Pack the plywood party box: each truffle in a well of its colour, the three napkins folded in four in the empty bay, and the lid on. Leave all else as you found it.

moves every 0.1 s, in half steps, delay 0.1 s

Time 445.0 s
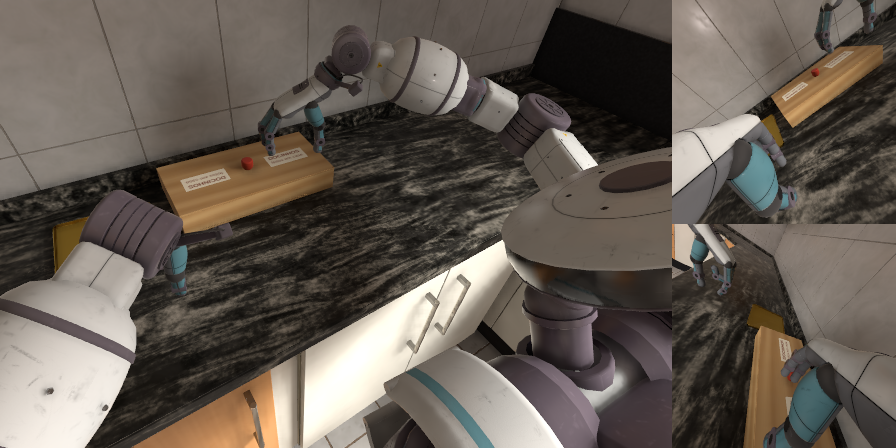C544 R484628445498600501401498487090t521503653i534613654m509613654e619604442 L438639354501600500547500412021t521471653i522413655m508446593e426611220

R579500486e575500499
R577498487e571494496
R577498489
R579498488497498496500
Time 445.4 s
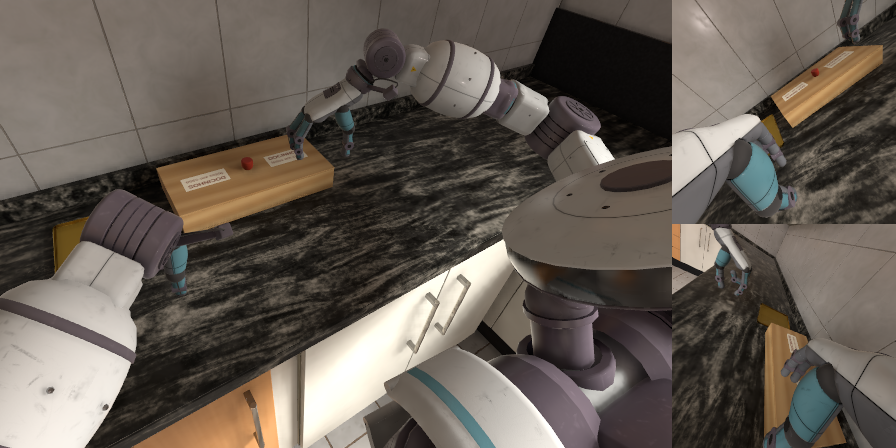C544 R501627442498600501401498487090t521503653i534613654m509613654e636604442 L438639354501600500547500412021t521471653i522413655m508446593e426611220

R579500488
R575498489
R577500489
R577498487
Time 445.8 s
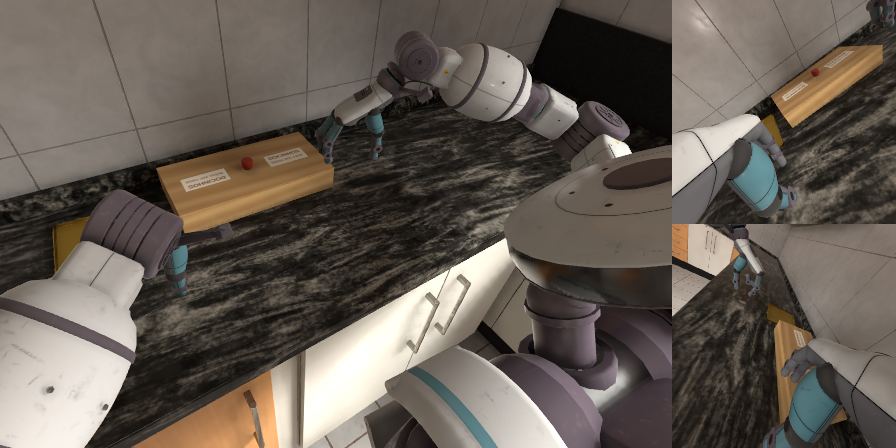C544 R518627440499600501401499486090t521503653i534613654m509613654e652605439 L438639354501600500547500412021t521471653i522413655m508446593e426611220

R577496487
R577498489
R577498489
R577498487
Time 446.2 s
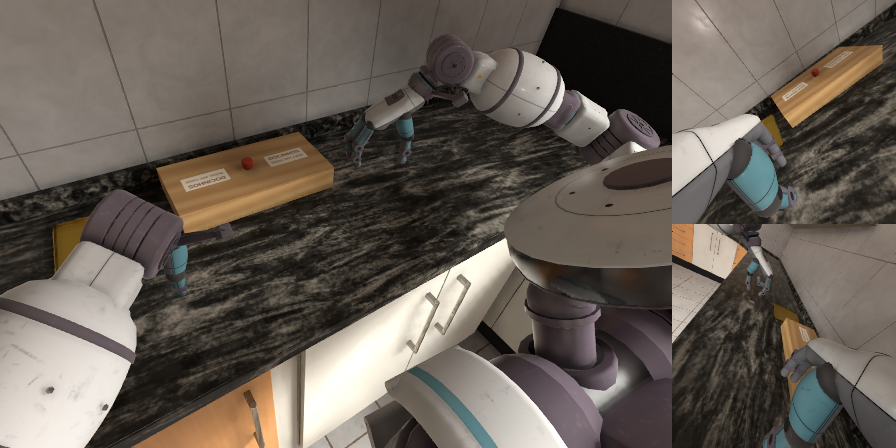C544 R535626437499600501401499486090t521503653i534613654m509613654e668607435 L438639354501600500547500412021t521471653i522413655m508446593e426611220

R577498487
R569498488498498498500e563496469
R558498493e550496474
R542498494
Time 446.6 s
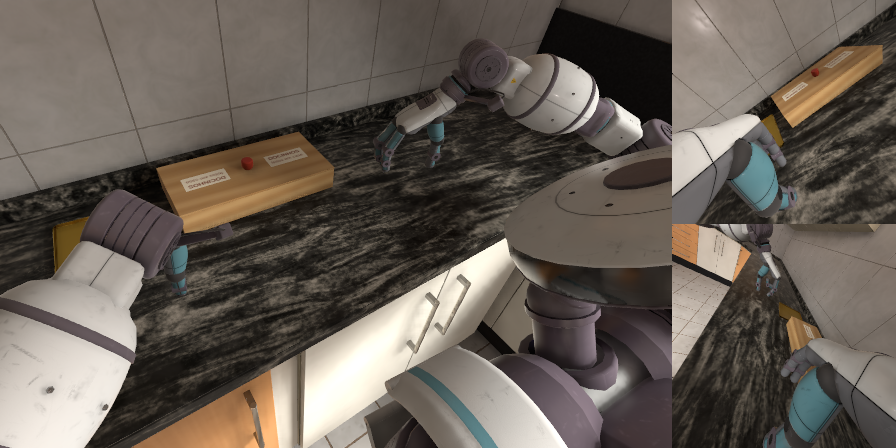C544 R551626434499600500401499485090t521503653i534613654m509613654e683608428 L438639354501600500547500412021t521471653i522413655m508446593e426610220

R530502496500500498500
R514498497
R504500499
hold
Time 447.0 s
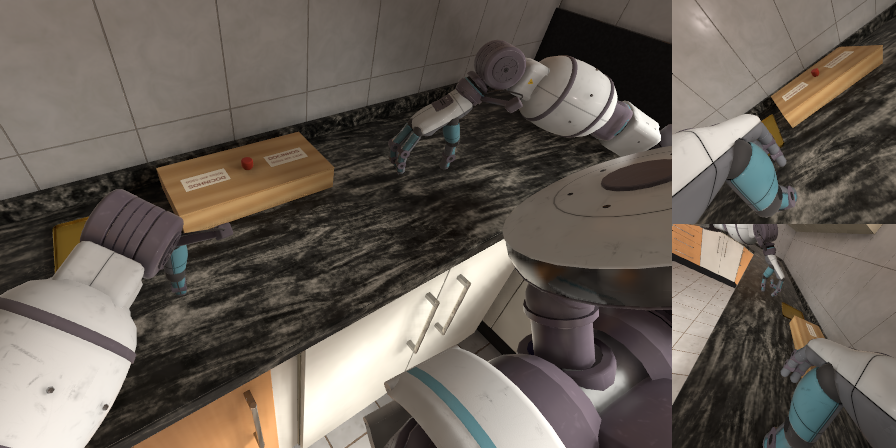C544 R558626433499600500401499485090t521503653i534613654m509613654e689608425 L438639354500600500547500412021t521471653i522413655m508446593e426611220

hold
hold
hold
hold
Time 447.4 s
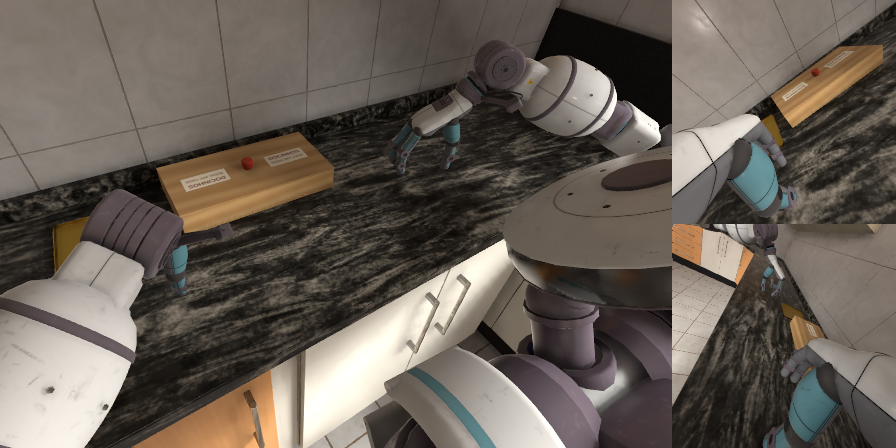C544 R558626433500600500401500485090t521503653i534613654m509613654e689608425 L438639354500600500547500412021t521471653i522413655m508446593e426611220

hold
hold
hold
hold
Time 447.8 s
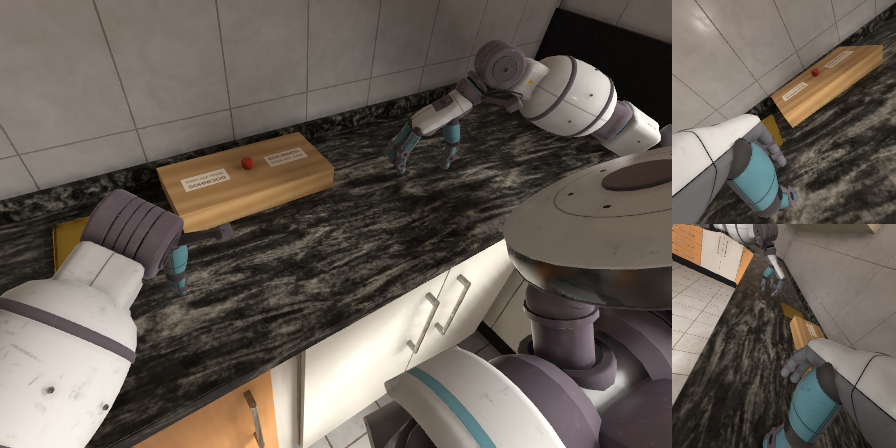C544 R558626433500600500401500485090t521503653i534613654m509613654e689608425 L438639354500600500547500412021t521471653i522413655m508446593e426611220

hold
hold
hold
hold
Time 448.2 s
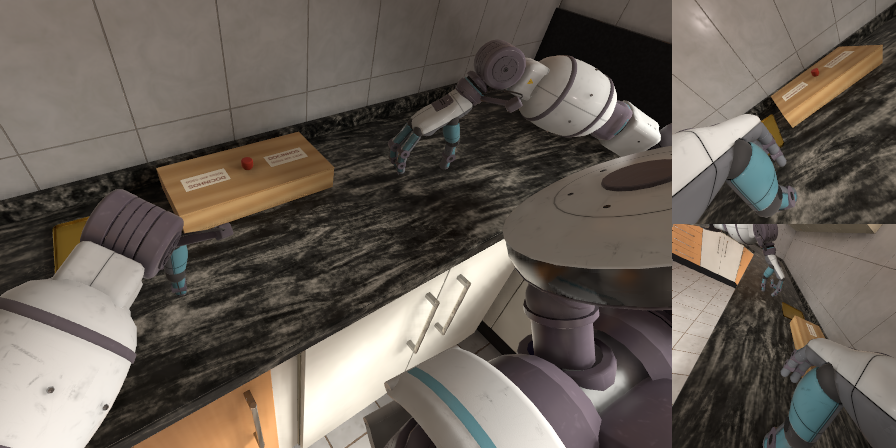C544 R558626433500600500401500485090t521503653i534613654m509613654e689608425 L438639354500600500547500412021t521471653i522413655m508446593e426611220

done
